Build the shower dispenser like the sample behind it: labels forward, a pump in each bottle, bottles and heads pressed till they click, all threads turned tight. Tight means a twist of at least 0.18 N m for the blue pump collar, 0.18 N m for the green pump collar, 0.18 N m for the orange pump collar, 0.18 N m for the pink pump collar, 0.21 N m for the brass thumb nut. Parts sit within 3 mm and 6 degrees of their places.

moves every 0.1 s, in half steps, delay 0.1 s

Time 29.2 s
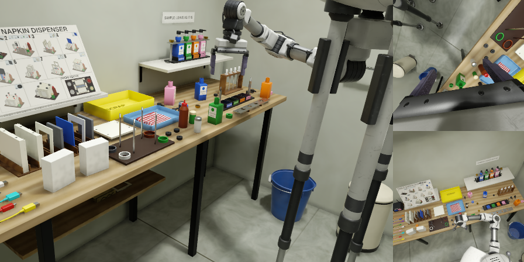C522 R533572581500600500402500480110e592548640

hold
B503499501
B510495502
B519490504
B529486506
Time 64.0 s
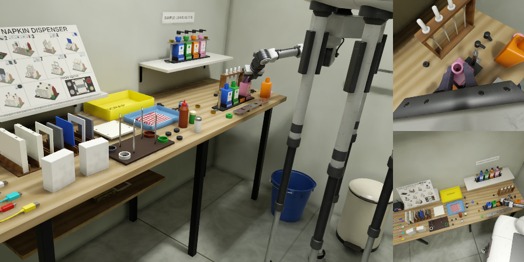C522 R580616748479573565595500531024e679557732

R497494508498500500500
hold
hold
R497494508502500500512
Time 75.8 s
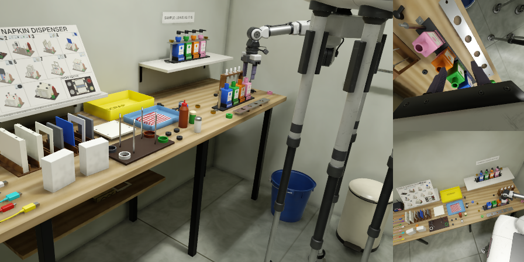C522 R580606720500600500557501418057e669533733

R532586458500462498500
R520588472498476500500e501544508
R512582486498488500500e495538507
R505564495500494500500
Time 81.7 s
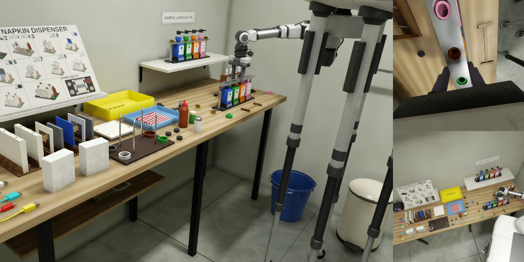C522 R565612725500600500580500440043e653538737

R500522500
R500522500
R500520500
hold
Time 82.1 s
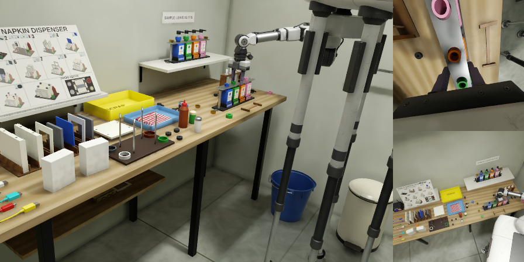C522 R565617725500600500580500440043e653542737

R500502500
hold
hold
R500502500500500500513
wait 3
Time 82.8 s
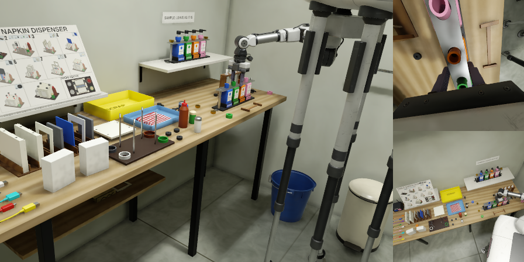C522 R565618725500600500580500440046e653542737

hold
hold
R500490500
R500472500e500484498
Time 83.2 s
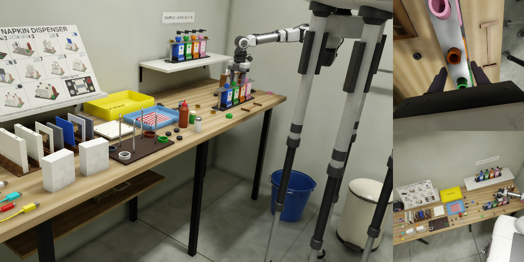C522 R565617725500600500580500440056e653542737

R500460500e503474496
R500460498e503478496
R500472500e506484497
R500486500
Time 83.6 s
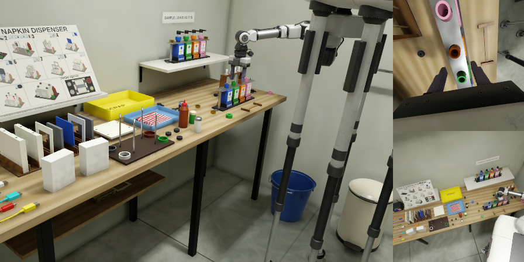C522 R565610725500600500580500440056e653537737

R500496500
hold
hold
R500480500500500500483
R497460494
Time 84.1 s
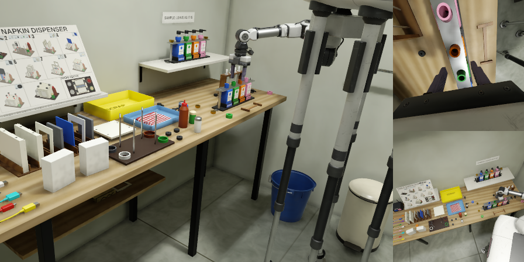C522 R565608725500600500580500440056e654537736

R482448471500504500500
R465454445500508500500e458472496
R452484423498510500500e438480497
R446514412500510500500e422494497
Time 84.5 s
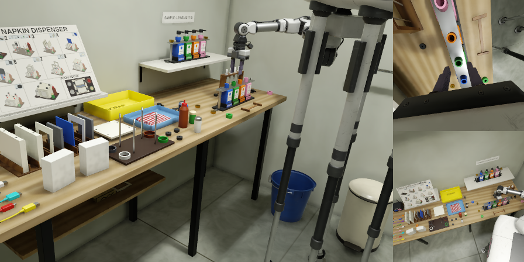C522 R560599718500600500578500437039e650533736

R442530407500512500500e412506496
R442530407500512500500e406508491
R442528409498512500500e407510487
R442528409498512500500e404512481
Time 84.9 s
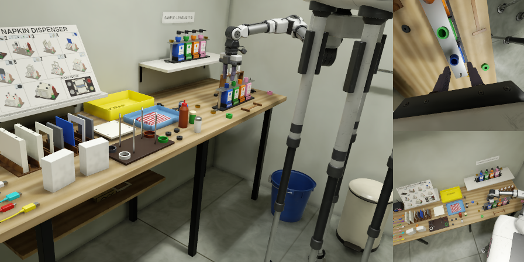C522 R546606696500600500571500430039e627533734

R442530409500512500500e406514477
R444534409500512502500e407518471
R450552420500510502500e415528470
R460572436500508500500e429540474
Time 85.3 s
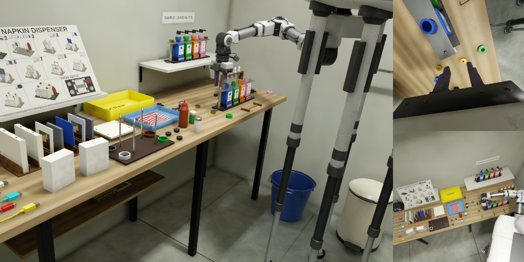C522 R536612679500600500566500425039e611535730

R477586464e452548483
R492590487e477550495
R498572500e490536499
R500548500
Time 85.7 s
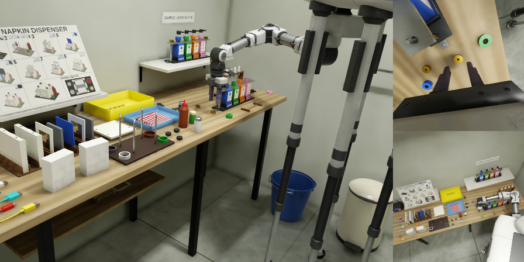C522 R532632673501600500564500423039e599546726

R500522500
hold
hold
hold
hold
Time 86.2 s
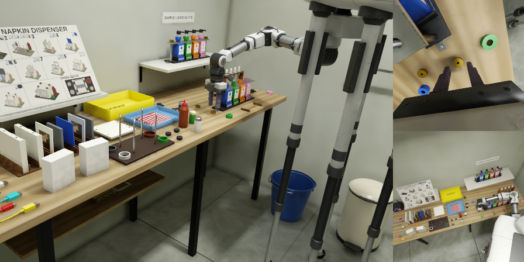C522 R531634673500600500564500423039e599548726

R500506502500514500500
R500514502500528500500
R502528502498534500500
R500536502498530500500
R500534502500518502500
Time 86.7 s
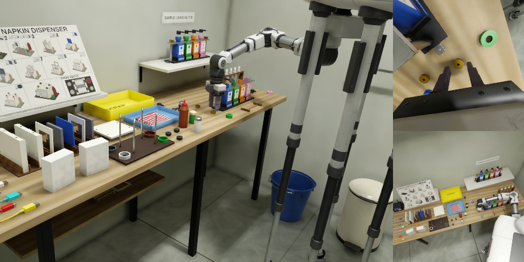C522 R532638673501600499548499412039e599552726

R500526498e492508499
R502514500
R500504500
hold
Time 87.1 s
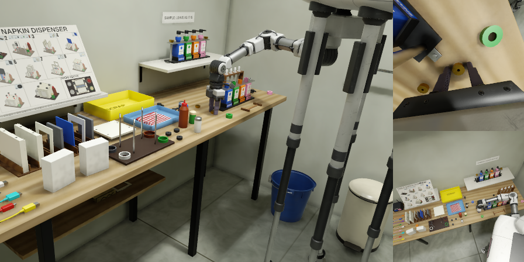C522 R532643673500600500544500410039e599553726

hold
R500500500500500498461
hold
R500500500500500500500
hold
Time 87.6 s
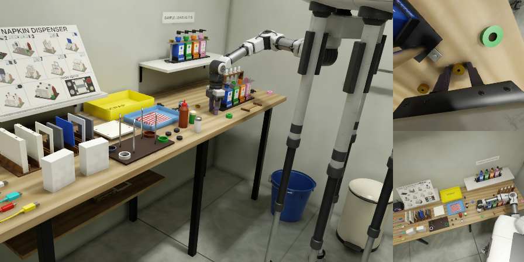C522 R532643673500600500544500410037e599553725

hold
hold
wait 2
R500478500
R500452500
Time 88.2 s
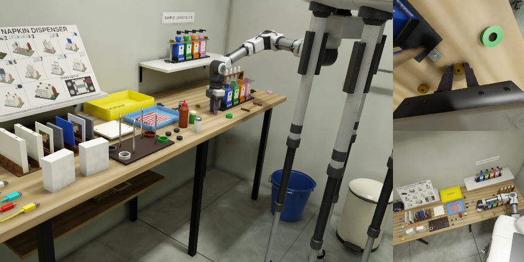C522 R532643673500600500544500410027e599553725

R500420500500498500500e513456506
R502400502500492500500e516444504
R503394506500470500500e520444505
R507404511500448500500e523454505
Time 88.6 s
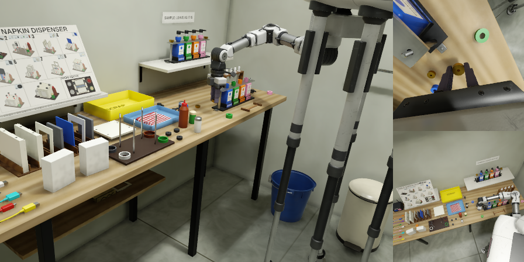C522 R532625673500600500548500412027e601545726

R508428517500432500500e525468508
R509454519500422500500e521484507
R509474519500418500500e519496509
R509484519500418500500e517502508
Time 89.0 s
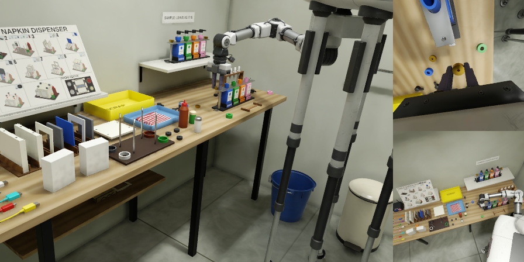C522 R533611677500600500585500447027e606538728

R509490519500418500500e517504508
R509492521502418500500e517506508
R507492519502418500500e515508508
R507492519500420500500e517506508
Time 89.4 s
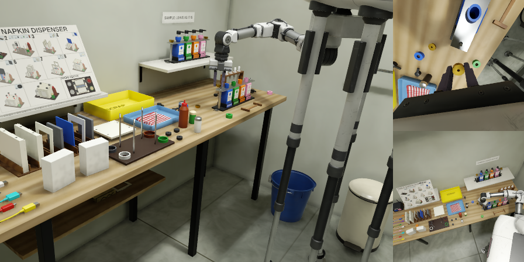C522 R536609682500600500599500511027e611539730

R507492519500420500500e517508508
R509492521500418502500e521506509
R509492519500418502500e521506509
R509492519500418500500e515506506
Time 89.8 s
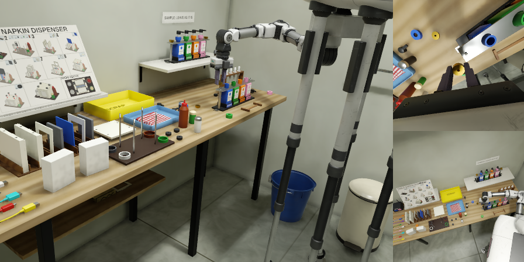C522 R537607685500600500581500559027e614540732

R507492519500418500500e515506506
R507492519500420500500e515506506
R507492519500422500500e515506506
R508492517500428500500e515506506
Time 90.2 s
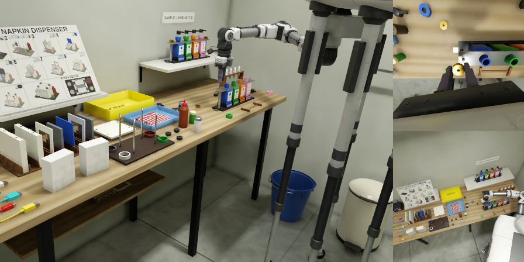C522 R539606689500600500534500594027e617541733

R506494513500446500500e510504503
R505496509500464500500e510502503
R501498504500482500500
hold
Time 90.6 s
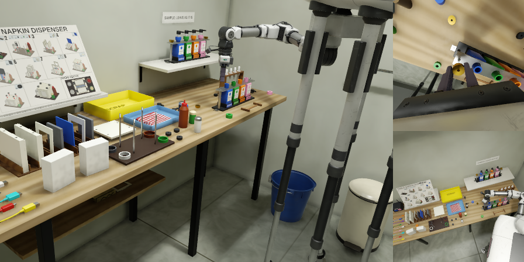C522 R540605692500600500499500600027e620542734

R500500500
hold
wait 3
R498512500
R498526500
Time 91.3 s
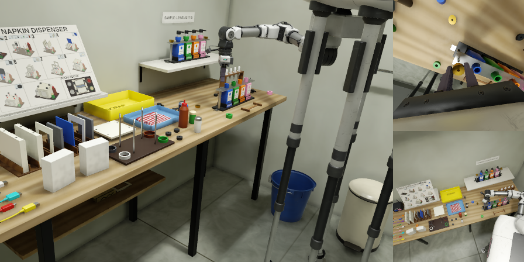C522 R540605692500600500499500600027e620542734

R498534500
R498534500502500502500
R500526500
R500518500
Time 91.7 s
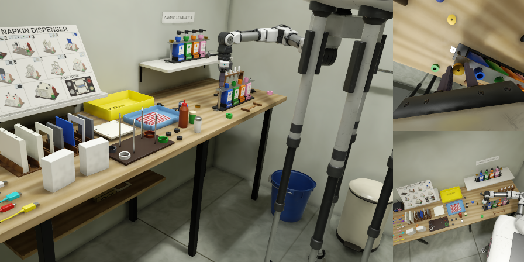C522 R540612692500600500499500600027e619546734

R500510500
hold
hold
hold
R500506500
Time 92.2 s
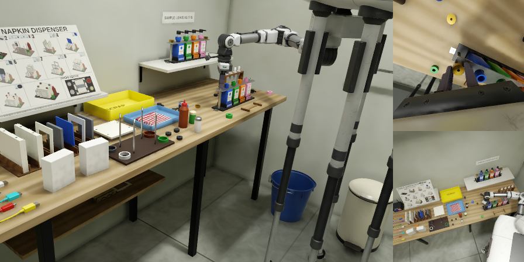C522 R540614692500600500499500600027e619547734

R500512500500504500500
R500510500500528500500e500496500
R500506498498558500500e500496500
R500506498498588498500
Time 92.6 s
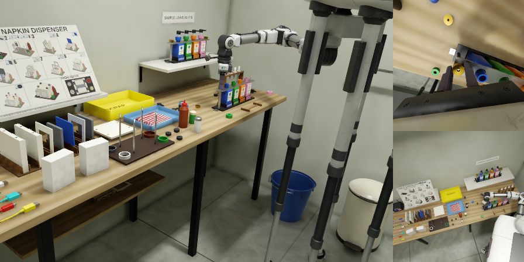C522 R540615692499600501512499599027e619547734

R500506498498608500500e500500500
R500506498498618500500
R500506498498620500500e502494500
R500506498498620500500
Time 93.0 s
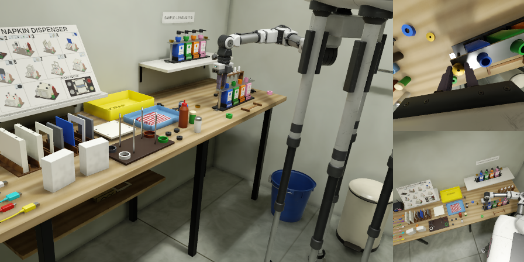C522 R540615692500600501578500563027e619546734

R500506498498620500500e502492500
R500506498498620500500
R500506498498620500500e502494500
R500506498498622500500
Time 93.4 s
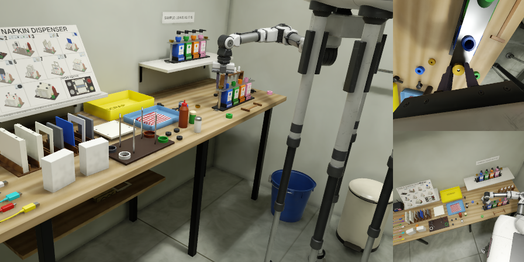C522 R540615692500600501598500482027e619545734

R498506498498622500500e500496500
R498506498498620500500
R498506498500620500500e500494500
R498506498500620500500
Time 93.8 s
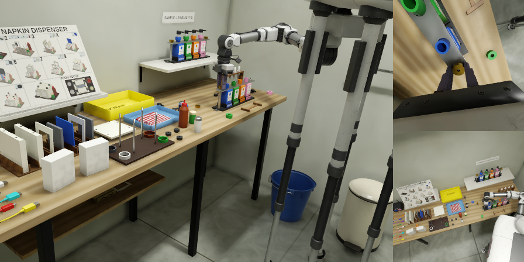C522 R540615692500600501549500413027e619543734

R498506498498620502500e498494498
R498506498500620502500
R498506498500620500500e496490497
R498506498498620500500
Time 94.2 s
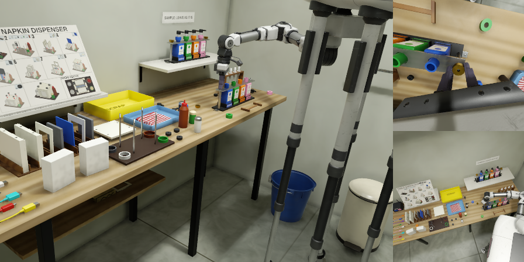C522 R540615692500600501466501406027e619542734

R498506498498622500500e498490498
R498506498498622500500
R498506498500620500500e498488498
R498506498500620500500
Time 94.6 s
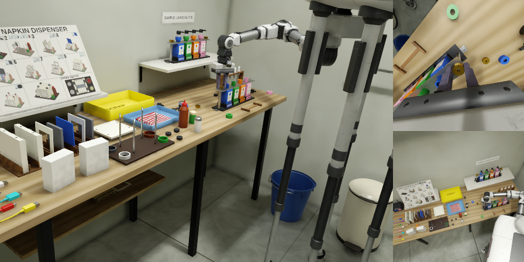C522 R540615692500600501406500465027e618539733

R498506498498618502500e500488498
R500506498498602502500
R500506498500578500500
R500506498500546500500
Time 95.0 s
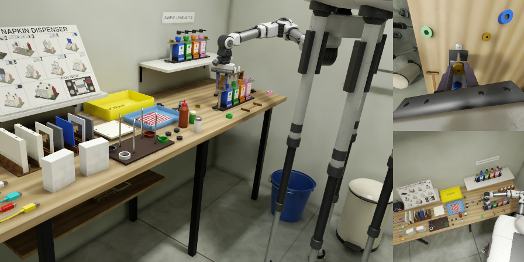C522 R540615692500600500409500541027e618537733

hold
hold
hold
R500506498500500500510
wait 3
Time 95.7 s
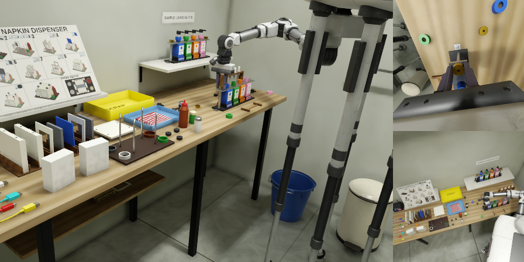C522 R540615692500600501415500552027e618536732

hold
R500502500
R500498500500486500500e502496500
R500498500500458500500
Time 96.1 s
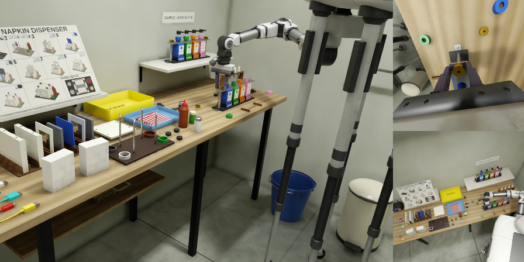C522 R540616692500600501414500552037e618537732

R500500500500428500500e502506502
R500502502500404500500
R500500500500390500500e502510502
R500500500500386500500
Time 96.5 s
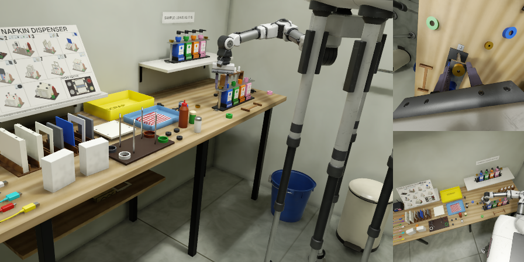C522 R540616692500600500401500487037e618539733

R500500500500386500500e502510502
R500500500500386500500
R500500500500384500500e502508502
R500500500500384500500
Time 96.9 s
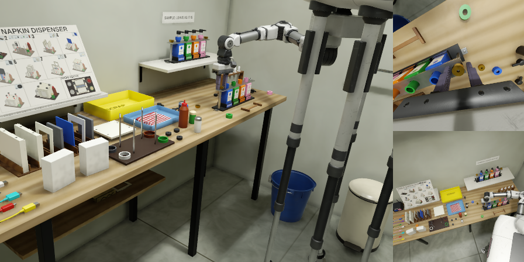C522 R540615692500600500434500425037e618540733

R500500500500384500500e498508500
R500502500500386500500
R500500500500386500500e498506500
R500500500500384500500
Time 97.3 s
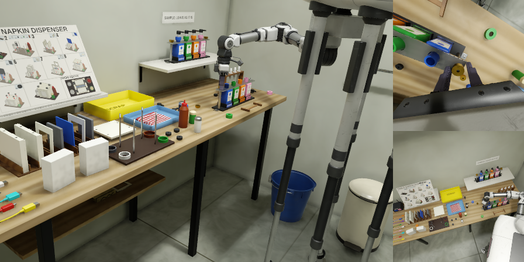C522 R540616692500600500512500401037e619543734

R500500500500384500500e498504500
R500500500500386500500
R500500500502386502500e500504500
R500500500500384502500
